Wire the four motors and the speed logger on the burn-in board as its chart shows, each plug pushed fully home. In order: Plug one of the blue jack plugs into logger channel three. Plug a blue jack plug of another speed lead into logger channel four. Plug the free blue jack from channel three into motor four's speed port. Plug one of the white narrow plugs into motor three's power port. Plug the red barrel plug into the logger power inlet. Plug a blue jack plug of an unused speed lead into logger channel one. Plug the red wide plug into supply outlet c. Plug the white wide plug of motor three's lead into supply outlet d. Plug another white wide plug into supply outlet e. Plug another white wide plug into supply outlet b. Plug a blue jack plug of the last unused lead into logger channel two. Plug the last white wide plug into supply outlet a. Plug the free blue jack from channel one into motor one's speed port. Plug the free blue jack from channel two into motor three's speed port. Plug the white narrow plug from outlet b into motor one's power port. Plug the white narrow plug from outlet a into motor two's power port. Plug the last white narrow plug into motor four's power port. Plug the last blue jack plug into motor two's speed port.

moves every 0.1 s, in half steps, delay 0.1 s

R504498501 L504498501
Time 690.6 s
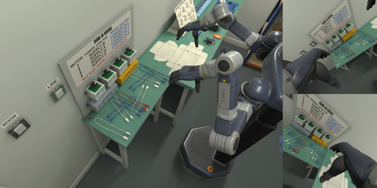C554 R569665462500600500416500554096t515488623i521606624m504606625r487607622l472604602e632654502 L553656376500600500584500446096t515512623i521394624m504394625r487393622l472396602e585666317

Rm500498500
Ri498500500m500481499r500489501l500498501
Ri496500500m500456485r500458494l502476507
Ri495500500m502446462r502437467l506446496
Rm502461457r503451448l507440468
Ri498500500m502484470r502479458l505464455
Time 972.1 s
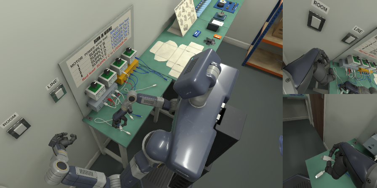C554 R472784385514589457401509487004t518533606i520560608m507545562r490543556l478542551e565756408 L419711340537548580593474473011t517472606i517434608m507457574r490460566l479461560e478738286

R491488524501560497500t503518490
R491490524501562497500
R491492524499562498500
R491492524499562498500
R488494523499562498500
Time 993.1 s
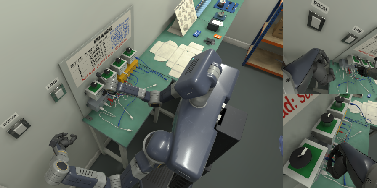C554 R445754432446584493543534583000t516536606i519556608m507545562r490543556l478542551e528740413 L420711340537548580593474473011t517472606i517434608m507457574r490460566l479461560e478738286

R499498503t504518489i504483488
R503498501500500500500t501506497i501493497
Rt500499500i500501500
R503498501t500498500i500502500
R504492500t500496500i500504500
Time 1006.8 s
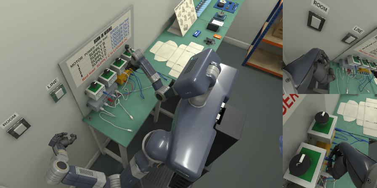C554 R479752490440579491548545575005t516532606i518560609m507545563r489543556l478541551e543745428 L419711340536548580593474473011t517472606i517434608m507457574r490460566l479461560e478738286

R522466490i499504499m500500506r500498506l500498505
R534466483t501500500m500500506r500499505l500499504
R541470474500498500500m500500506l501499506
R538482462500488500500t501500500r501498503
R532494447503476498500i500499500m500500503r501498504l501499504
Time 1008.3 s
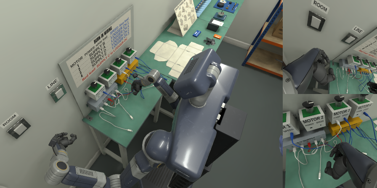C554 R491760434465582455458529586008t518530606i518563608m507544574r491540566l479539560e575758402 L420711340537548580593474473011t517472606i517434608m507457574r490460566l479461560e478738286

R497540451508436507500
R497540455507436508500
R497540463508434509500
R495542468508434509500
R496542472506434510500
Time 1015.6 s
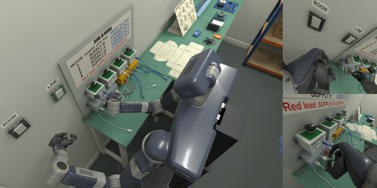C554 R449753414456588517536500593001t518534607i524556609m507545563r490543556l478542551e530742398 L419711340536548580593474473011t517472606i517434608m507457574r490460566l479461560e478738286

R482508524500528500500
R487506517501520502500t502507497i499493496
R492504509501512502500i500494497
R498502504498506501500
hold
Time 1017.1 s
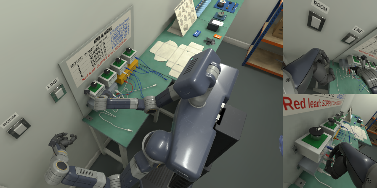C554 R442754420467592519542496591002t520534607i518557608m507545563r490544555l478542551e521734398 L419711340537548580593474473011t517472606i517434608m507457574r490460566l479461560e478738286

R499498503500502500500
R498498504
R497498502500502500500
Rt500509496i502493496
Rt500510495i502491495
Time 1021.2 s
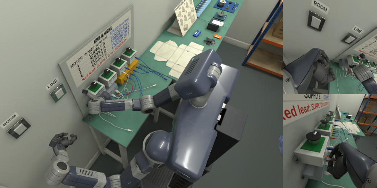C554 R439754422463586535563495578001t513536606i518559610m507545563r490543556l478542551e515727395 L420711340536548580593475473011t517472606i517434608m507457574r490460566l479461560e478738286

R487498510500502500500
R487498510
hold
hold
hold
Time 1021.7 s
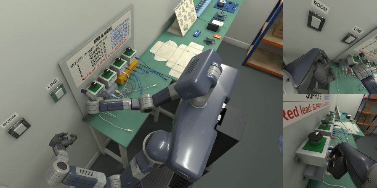C554 R438754422464586536563495577000t513536606i518559610m507545563r490543556l478542551e514725395 L420711340537548580593475473011t517472606i517434608m507457574r490460566l479461560e478738286

hold
hold
Rt509522486i506476480
hold
hold
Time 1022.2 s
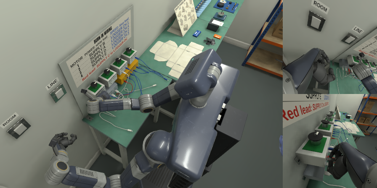C554 R438754423464586536564495577000t513536606i518558610m507545563r490543556l478542551e514725395 L420711340536548580593475473011t517472606i517434608m507457574r490460566l479461560e478738286

hold
hold
hold
hold
R496496505
R499496503
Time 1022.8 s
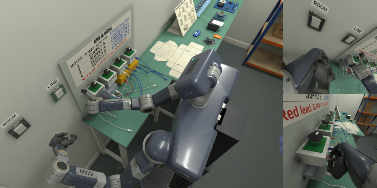C554 R438754423464586536564495577000t514536605i518558610m507545563r490543556l478542551e514725395 L420711340536548580593475473011t517472606i517434608m507457574r490460566l479461560e478738286

R503498501
R505498501
hold
R504496502
R502496503
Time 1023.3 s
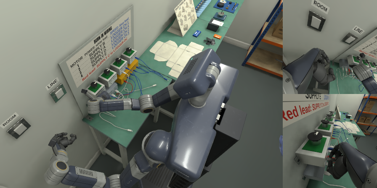C554 R438754422463586535563495577001t514536606i518558610m507545563r490543556l478542551e515726395 L419711340537548580593474473011t517472606i517434608m507457574r490460566l479461560e478738286

R499498505
R497498506
R497498506
hold
hold
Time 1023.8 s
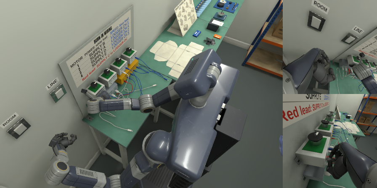C554 R438754423464586536563495577001t515536606i518558609m507545563r490543556l478542551e514726395 L420711340536548580593475473011t517472606i517434608m507457574r490460566l479461560e478738286

hold
hold
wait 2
R494498506
R492498507
R492498507
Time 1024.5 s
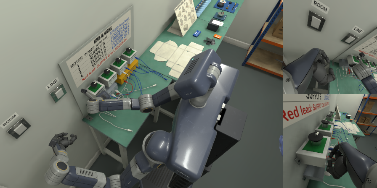C554 R437754423464586536564495577001t515536606i518558609m507545563r490543556l478542551e514725395 L420711340536548580593475473011t517472606i517434608m507457574r490460566l479461560e478738286

R491498508
R489498509
R489496509
R492498507
hold
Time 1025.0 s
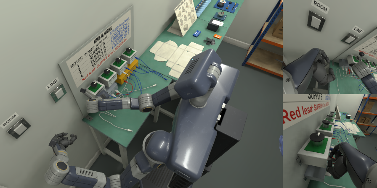C554 R437754424464586536564495577001t515536606i518558609m507545563r490543556l478542551e513724395 L420711340537548580593475473011t517472606i517434608m507457574r490460566l479461560e478738286

hold
hold
R498498504t506518490i504481486
R501498502t502506497i501492496
R503498501502500499500t500499500i500501500
R503496501t500498500i500502500
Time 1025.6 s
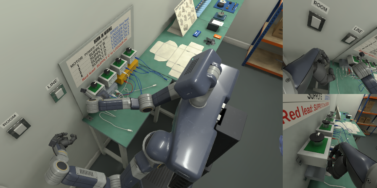C554 R437754424464586536564495577001t515535606i518558609m507545563r490543556l478542551e513724395 L419711340537548580593474473011t517472606i517434608m507457574r490460566l479461560e478738286

R504490500t500496500i500504500
R508482498t500495500i499504500
R515474494t501497500i499504499m500499505r500498504l501498502
R524468489t502499501i500502499m500499506r500499503l500499503
R534466483t502500500m500500506r500498507l500498506
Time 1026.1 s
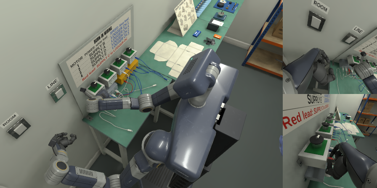C554 R438749423464586536564494577009t515530606i517564609m507544565r490542558l479541552e514726395 L419711340537548580593474473011t517472606i517434608m507457574r490460566l479461560e478738286

R540470477500496500500m499500506r500499504l500499504e519524489
R539480475497482499500m499499505r500500504e533540485
R535492473496466500500r500500502l500500502e548552484
R536502463493452500500i500499499m500500502r500500502e564560479
R537510456492440498500r500500502l500500502e570560489
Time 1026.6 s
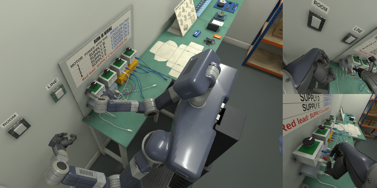C554 R446744416459587529552496585008t517530606i518564608m506543573r490541564l478539557e522735392 L419711340537548580593474473011t517472606i517434608m507457574r490460566l479461560e478738286

R533514453492436498500r500499502
R529516453492434498500l501500501
R526520457493432495500
R524522461492434493500
R520522463493434495500
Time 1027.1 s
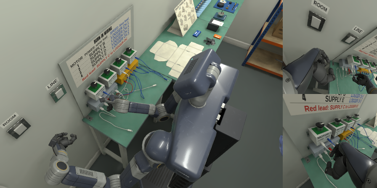C554 R455749401456589490486504599008t517530606i518563608m506543574r490540566l479539559e544750395 L420711340537548580593474473011t517472606i517434608m507457574r490460566l479461560e478738286

R519522466494432494500
R521522469496432493500
R521524472497432495500
R520526475498432497500
R521526476500432496500
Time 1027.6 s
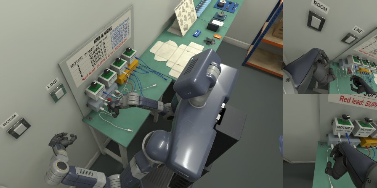C554 R461756390477590464430510570008t517530606i518563608m506543574r490540566l479539559e555755400 L419711340537548580593474473011t517472606i517434608m507457574r490460566l479461560e478738286

R519526477500432496500
R520528479500432496500
R519530482501432497500
R521532484500432500500
R523534487500432500500
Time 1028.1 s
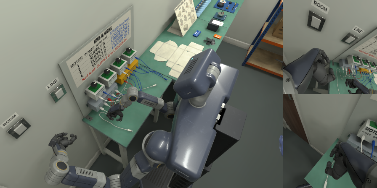C554 R466764384507591459402513513008t517530606i518563608m506543574r490540566l479539559e555755403 L419711340537548580593474473011t517472606i517434608m507457574r490460566l479461560e478738286

R525536490500432500500
R525538495498432501500
R527542498497432502500
R529546502495432503500
R530550508493432504500
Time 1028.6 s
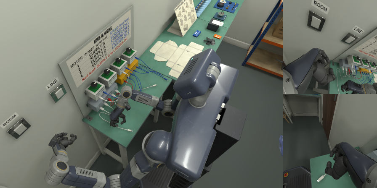C554 R474775382531590470414512450008t517530606i518563608m506543574r490540566l479539559e550753406 L419711340536548580593474473011t517472606i517434608m507457574r490460566l479461560e478738286

R533556513490434503500
R533562518489436502500
R531562521489444502500
R529556522489454502500
R523548519491462501500
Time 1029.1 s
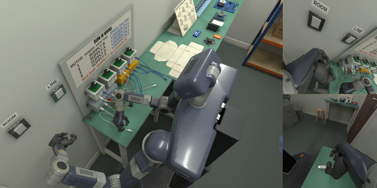C554 R482792387543589483456504410008t517530606i518563608m506543574r490540566l479539559e544750411 L419711340536548580593474473011t517472606i517434608m507457574r490460566l479461560e478738286

R514538513495470499500
R510526506497478499500
R506516503500486500500
R504508502501494502500
hold
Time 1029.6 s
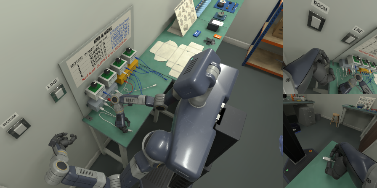C554 R485800390547588489477500403008t517530606i518563608m506543574r490540566l479539559e539747412 L419711340537548580593474473011t517472606i517434608m507457574r490460566l479461560e478738286

hold
hold
R503502494
R505506488
R505508488
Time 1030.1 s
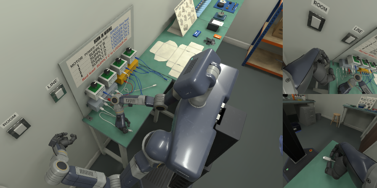C554 R485801389546588490477500403008t517530606i518563608m506543574r490540566l479539559e539747412 L419711340537548580593474473011t517472606i517434608m507457574r490460566l479461560e478738286

R502506492
R502510496
R503516501
R503516501
R503512501
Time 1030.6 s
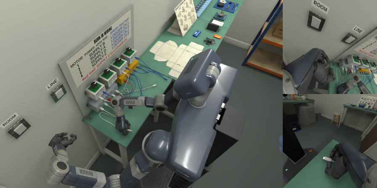C554 R486805387547588490477500403008t517530606i518563608m506543574r490540566l479539559e539747411 L419711340537548580593474473011t517472606i517434608m507457574r490460566l479461560e478738286

R503506501
Rt500500501
hold
Ri499500501
Rt500504501i500496501
Rt500505500
Ri501495500
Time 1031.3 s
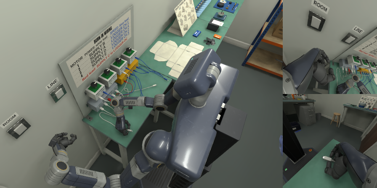C554 R485805387546588489477500403006t518532607i518562608m506543574r490540566l479539559e538747411 L420711340537548580593474473011t517472606i517434608m507457574r490460566l479461560e478738286

Ri501495500
Ri500495500
Rt500500499i500498499
Rt500505497i501493496m500500497r500500497l500500498
Rt501510494i502488493
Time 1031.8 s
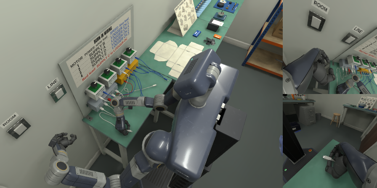C554 R485805387546588489477500403002t518534606i518560608m506543574r490540566l479539559e538747411 L420711340537548580593474473011t517472606i517434608m507457574r490460566l479461560e478738286

Rt501511494m500500497r500500497l500500497
R504498502t501512494i502487494m500500497r500500497
R503494501m500500497r500500497l501501498
R503488501t501511495i502488494m500500497r500500497l501501498
R503480501t501507497i502493496m500500497r500500497l500501498
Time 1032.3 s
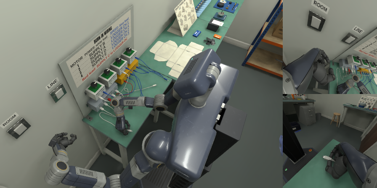C554 R485804387546588490477500403001t518535606i518558608m506544569r490540561l479540555e539747411 L419711340537548580593474473011t517472606i517434608m507457574r490460566l479461560e478738286

R503476501t500505497i501494497m500500497l500500498
R503472501500502500500m500500497r500501497l500500498
R503464501501510502500m500500497l500501498
R504456502501520502500m500501498
R507444508505532501500r499501499l500501499
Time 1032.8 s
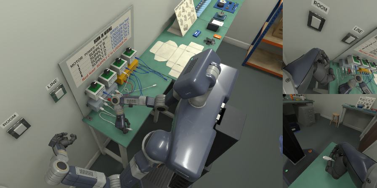C554 R485798387545588488474501403001t517535606i518558608m506544564r491541557l479541552e541748411 L419711340537548580593474473011t517472606i517434608m507457574r490460566l479461560e478738286

R509434511508542502500
R511434515508552502500t501506497r499501499l500500499
R509438520510558501500t501507497i501492496r500502499
R505446525509560499500t502509496i502491495
R502454524506560499500t501510495i502490494
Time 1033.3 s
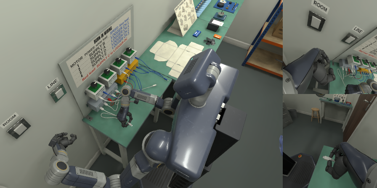C554 R487781390536591477436506424001t517535606i518558608m506545563r490542556l478542551e554754408 L420711340537548580593474473011t517472606i517434608m507457574r490460566l479461560e478738286

R502460527504562500500t501512494i502489493
R499464531504562500500t502513493i503487492
R498468533502562499500t502513493
R498470533500562500500t502514493
R498472533500562500500
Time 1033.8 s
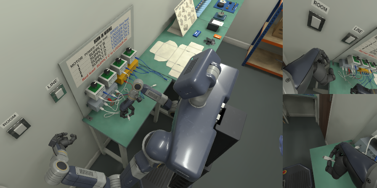C554 R485770398519592465404509473001t518535606i518558608m506545563r490543556l478542551e565757404 L419711340537548580593474473011t517472606i517434608m507457574r490460566l479461560e478738286

R496474533500560500500
R494476534500560500500
R495478535500562500500
R493478536499562503500
R492480537499562503500
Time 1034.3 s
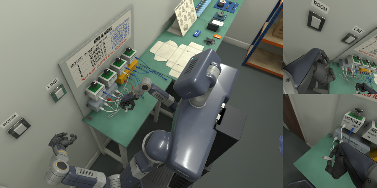C554 R482762408493592460408509538001t518535606i518558608m506545563r490543556l478542551e573758401 L419711340537548580593474473011t517472606i517434608m507457574r490460566l479461560e478738286

R492480537499562503500
R490482538499562503500
R489482541500562504500
R489482541500562504500
R487484542502562503500
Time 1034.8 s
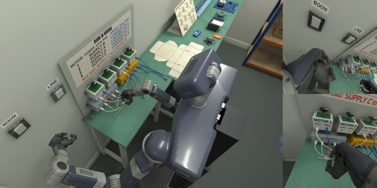C554 R479758418471591470440507580001t518535606i518558608m506545563r490543556l478542551e571758402 L419711340537548580593474473011t517472606i517434608m507457574r490460566l479461560e478738286

R484486544503562505500
R482486545503562505500
R481486548503562505500t501512494i502488493m500501499
R480488549505562504500t502513493i503487492
R476492551504560502500t501509496i502490495
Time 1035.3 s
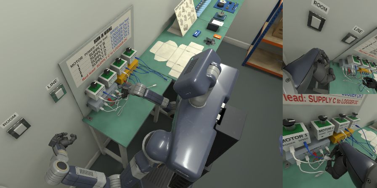C554 R473754432456589495495504600001t518535606i518558608m506545563r490543556l478542551e559756403 L419711340536548580593474473011t517472606i517434608m507457574r490460566l479461560e478738286

R475494549504554502500t501506497i502493496
R474498543504546502500
R477502532504538502500
R482504524503530501500
R487504517501520502500
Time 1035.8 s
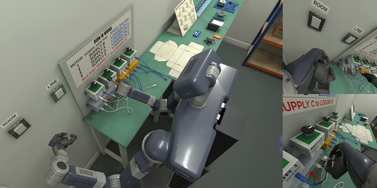C554 R465753445457588520542500591002t518535606i519558608m506546562r490543556l478542551e542750404 L419711340536548580593474473011t517472606i517434608m507457574r490460566l479461560e478738286

R492504509501512502500
hold
hold
R503500501500500500500
hold
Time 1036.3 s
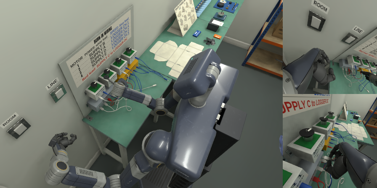C554 R463754447459588525552500586002t518535606i519558608m506546562r490543556l478542551e538748404 L420711340537548580593474473011t517472606i517434608m507457574r490460566l479461560e478738286

hold
R498498504498502497500
R492498507497504495500
R489500509497504495500
R489500509497504495500
R492498507
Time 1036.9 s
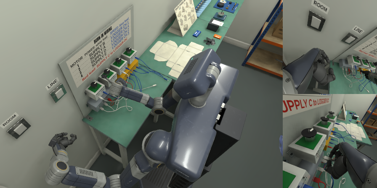C554 R461754449463590524554499584002t518535606i519558608m506546562r490543556l478542551e533745404 L419711340537548580593474473011t517472606i517434608m507457574r490460566l479461560e478738286

R496498505
R498498504
R499500503
R499500503
R497498502500502500500
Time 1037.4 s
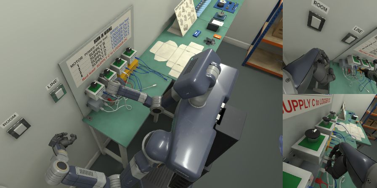C554 R459754449464590524555499584002t518535606i519558608m506546562r490543556l478542551e532744405 L419711340537548580593474473011t517472606i517434608m507457574r490460566l479461560e478738286

R497498502
R497500502500502500500t501507497
Rt502508496i501491495
Rt502510496i501490495
Rt502511495i501489494
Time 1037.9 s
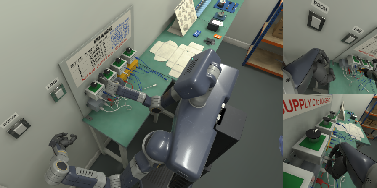C554 R458754450465590525556499583002t518535606i519558608m506546562r490543556l478542551e531743405 L420711340537548580593474473011t517472606i517434608m507457574r490460566l479461560e478738286

Rt502513494i502488493
Rt503514493i503486492
hold
Ri502486491
Rt503517490i503483488m500499501
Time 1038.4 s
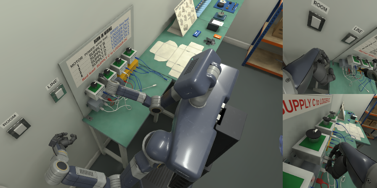C554 R458754450465590525556499583001t518535606i519558608m506546562r490543556l478542551e531743405 L420711340537548580593474473011t517472606i517434608m507457574r490460566l479461560e478738286

R499498503501502502500t504522486i505478484
R498498504t504523485i505478483
R493498504502504503500i505477483
R491498505502504503500
R489496509501504502500
